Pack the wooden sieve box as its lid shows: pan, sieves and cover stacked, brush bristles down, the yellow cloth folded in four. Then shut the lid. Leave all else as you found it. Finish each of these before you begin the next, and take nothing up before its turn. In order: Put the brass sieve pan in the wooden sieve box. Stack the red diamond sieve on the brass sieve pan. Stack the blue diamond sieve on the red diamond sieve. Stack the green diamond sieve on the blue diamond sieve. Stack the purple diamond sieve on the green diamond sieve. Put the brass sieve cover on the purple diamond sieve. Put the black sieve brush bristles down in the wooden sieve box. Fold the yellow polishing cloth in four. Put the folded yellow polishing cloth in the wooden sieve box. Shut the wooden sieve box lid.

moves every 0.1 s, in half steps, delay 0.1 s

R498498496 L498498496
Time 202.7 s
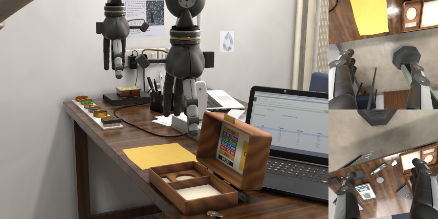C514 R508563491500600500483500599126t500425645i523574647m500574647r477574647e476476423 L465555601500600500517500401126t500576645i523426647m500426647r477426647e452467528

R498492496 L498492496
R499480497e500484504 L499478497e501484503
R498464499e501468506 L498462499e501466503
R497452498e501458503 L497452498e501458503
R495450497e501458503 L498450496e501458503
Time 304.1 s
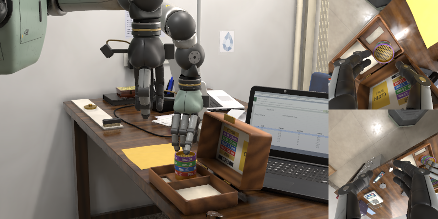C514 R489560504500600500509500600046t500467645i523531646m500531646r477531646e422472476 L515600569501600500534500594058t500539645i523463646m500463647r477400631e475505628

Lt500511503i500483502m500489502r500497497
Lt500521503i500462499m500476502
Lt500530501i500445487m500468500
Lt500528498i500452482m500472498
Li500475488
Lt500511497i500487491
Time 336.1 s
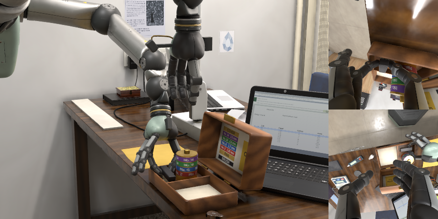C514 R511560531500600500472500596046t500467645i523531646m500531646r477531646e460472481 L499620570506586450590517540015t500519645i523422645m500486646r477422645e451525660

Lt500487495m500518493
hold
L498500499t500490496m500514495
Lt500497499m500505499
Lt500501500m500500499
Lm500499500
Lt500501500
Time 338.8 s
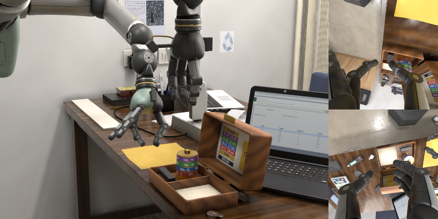C514 R512560531500600500472500596046t500467645i523531646m500531646r477531646e460472481 L488603582506586450590517540024t500522645i523397629m500480647r477402633e447513678

L522534474485498495500r500497497
L532548463480498491500r500497497
L536554460478496490500r500497498
L528546470484498492500
L516534480491498495500r500496497
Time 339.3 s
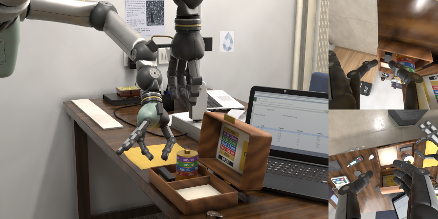C514 R512560531500600500472500596046t500467645i523531646m500531646r477531646e460472481 L495612574511578439590518539024t500522645i523398629m500480647r477401632e447525675

L508526488r500498498
L505522491
L501514496m500499500
Lr500498498
Lr500497497
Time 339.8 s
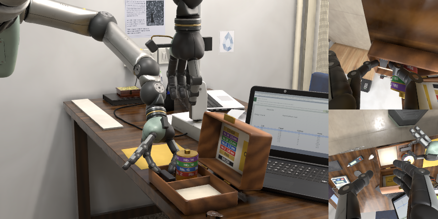C514 R511560531500600500472500596046t500467645i523531646m500531646r477531646e460472481 L498619570513575436591518539022t500522645i523398629m500482646r477400631e447532671

Lt500499500m500500501r500497498
Lt500496500m500503500
hold
Lt500496500m500504500
L496500501t500499500m500502500
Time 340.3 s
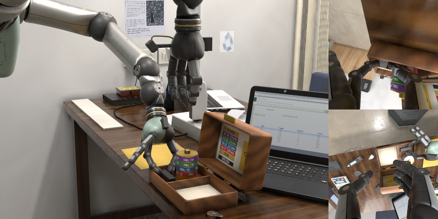C514 R511560531500600500472500596046t500467645i523531646m500531646r477531646e460472481 L498620570513575436591518539017t500519645i523398629m500484646r477398629e447532671

Lt500496498i500502501m500506498r500503503
Lt500493497i500506505m500510496r500506505
L498500499i500506505
L501500498t500493498i500506505m500510497r500506505e503496491
L503504499i500506505r500506505e504498489
L501506498i500507505r500507505
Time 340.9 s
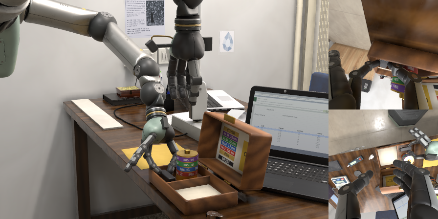C514 R511560531500600500472500596046t500467645i523531646m500531646r477531646e460472481 L498620570513576436591518539015t500519644i523403634m500485646r477403634e447531671

Li500507505
Lr500505503
Li500505503r500506503
Lm500511496r500507504
hold
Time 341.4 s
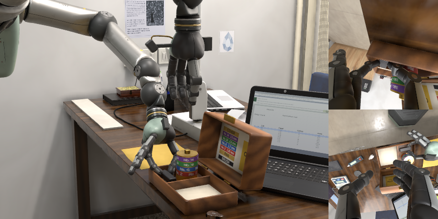C514 R511560531500600500472500596046t500467645i523531646m500531646r477531646e460472481 L499620570513575436591518539015t500518644i523412640m500485646r477412640e447531670

L497502501i500503501r500506503
L497500501t500495499i500502501m500508498r500503502
Lt500498499i500499500m500503499r500499500
Lt500501500m500499500r500497498
hold
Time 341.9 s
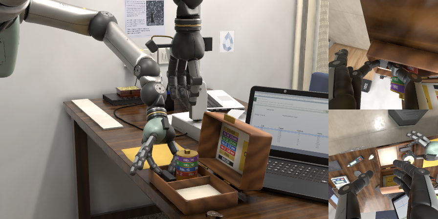C514 R511560531500600500472500596046t500467645i523531646m500531646r477531646e460472481 L499620570513576436590518539016t500519645i523414642m500485646r477417643e447531670

Lt500501500m500499500
Lt500501500i500499499m500499500
L497496501i500498499
L494484506i500497498
L490468511i500497498
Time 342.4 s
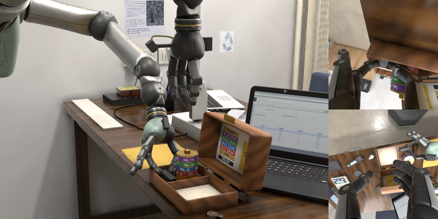C514 R512560531500600500472500596046t500467645i523531646m500531646r477531646e460472481 L499619570513576436590518539019t500520645i523415642m500483646r477416642e447531670

L483458519504502501500i500496497m500498501r500495498
L475454527511502504500i500489492r500490494
L466446535517502506500r500488492
L462444542520502509500i500490493m500498500r500489492
L466454537518502509500t500501500m500499500r500491493
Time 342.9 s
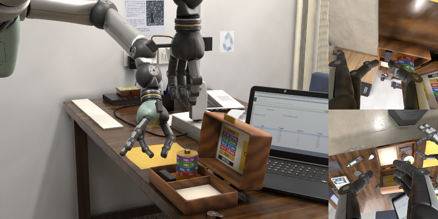C514 R511560531500600500472500596046t500467645i523531646m500531646r477531646e460472481 L491606578509583444590517539021t500520645i523405636m500482647r477404635e447518677

L474468525513502507500i500496497r500494495
L485484512507502505500i500496496r500496497
Li500496496
Li500496496
Li500493494
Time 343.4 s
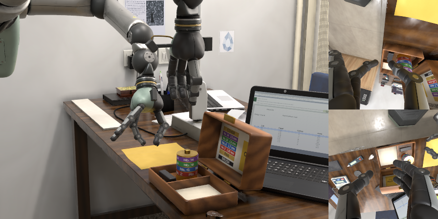C514 R512560531500600500472500596046t500467645i523531646m500531646r477531646e460472481 L488602581505586450590518540023t500521645i523403634m500481646r477398630e447513678

Li500498498m500499500
Lt500508503i500502501m500492502r500502501
Lt500525506i500512509m500474505r500510508
Lt500540504i500520512m500462503r500519512
Lt500546499i500521512m500454498r500518511
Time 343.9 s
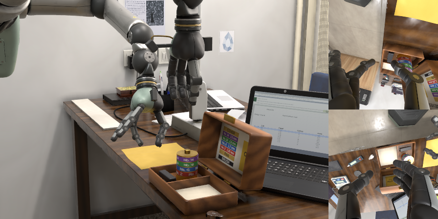C514 R511560531500600500472500596046t500467645i523531646m500531646r477531646e460472481 L488602581505586450590518540061t500539650i523410639m500460651r477409638e447513678

Li500516508m500466496
Lm500480496
Lt500511496
Lr500496497
R497498503500498500500 L498498506t500502498i500503500m500501499r500502498
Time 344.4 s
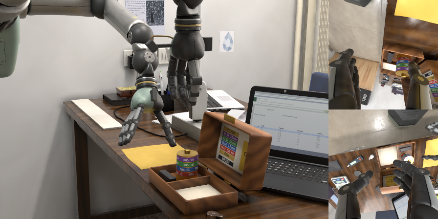C514 R511560531500600500472500596046t500467645i523531646m500531646r477531646e460472481 L488602581505586450590518540126t500572647i523425646m500427647r477426648e447513678

R495502515500492500500 L498500525504500499500t500498498i500506500m500504499r500505498e501488504
R493508531500482500500 L499502551513502500500t500494499i500509500m500508499r500509498e497476508
R491514548500472500500 L500504577518504502500t500491500i500510500m500509500r500509498e496468511
R491518561500466500500 L500508596523504502500t500489500i500511500m500510500r500509499
R490518564500464500500 L500508602525504502500t500491500i500511500m500511500r500509500
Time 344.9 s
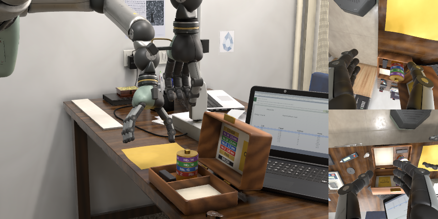C514 R511563539500600500457500590046t500467645i523531646m500531646r477531646e463471485 L489603594504591458591514540113t500567645i523436647m500436647r477437647e446509680

R490518564500462500500 L499508604525504502500t500493500i500511500m500512500r500510500
R489520562500464500500 L499508604525504501500t500494500i500511500m500512500r500511500
R489520562503464499500 L499508604527506501500t500494500i500511500m500512500r500511500
R489518562503462499500 L500508602527504503500t500493500i500511500m500512500r500511500
R489518562500462500500e529512549 L500508600527504503500t500492499i500511500m500512500r500512500e497476501
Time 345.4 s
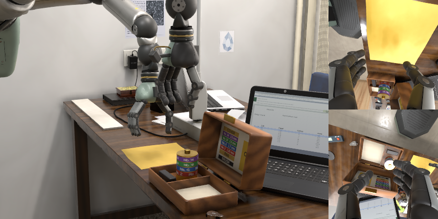C514 R509569556500600500429500570046t500467645i523531646m500531646r477531646e470471496 L489606622501598481592506538086t500556646i523452647m500453647r477451647e444502685

R490518562500464500500e529516551 L499514597525504502500t500491499i500512500m500512500r500512500e499480496
R490520562500464500500e524510553 L500522589525504502500t500490500i500512500m500511500r500512500
R490520564502464501500e522506559 L497532563516502502500t500490500i500505500m500505500r500505500
R490518564502464501500 L498534529t500490500i500505500m500504500r500505500
R489518562500462500500 L496524511503500499500t500490500r500503500
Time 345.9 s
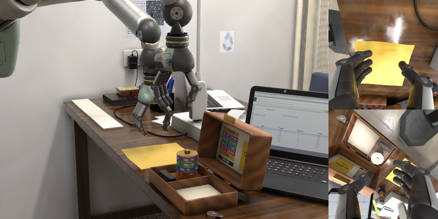C514 R507574573499600500409499542046t500467645i523531646m500531646r477531646e476473510 L489613644499600499593501537060t500545645i523466647m500467647r477466647e443498686

R489520560501462498500 L497508501t500490500m500502500
R489520562501464498500 Lt500498500i500502500m500502500r500502500
R489518560500464500500 Lt500495499i500504499m500504499r500504499
R490518562502462501500 Lt500498500i500501500m500501500r500501500
R491520561502464501500 Lt500498500r500501500
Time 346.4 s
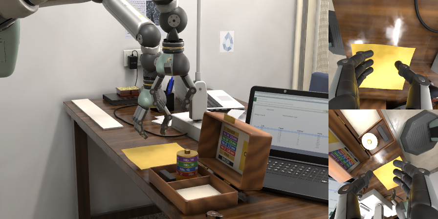C514 R505580589499600499400499508046t500467645i523531646m500531646r477531646e480474526 L489615645499600500593501536048t500536645i523470647m500470646r477470646e443500685

R490522558500464500500e502508565 Lt500495500i500501500m500501500r500501500
R489524554500464500500 Lt500498500i500499500m500499500r500499500
R491528548501464498500
R492536542503464499500 Lr500499500
R492554540502474501500
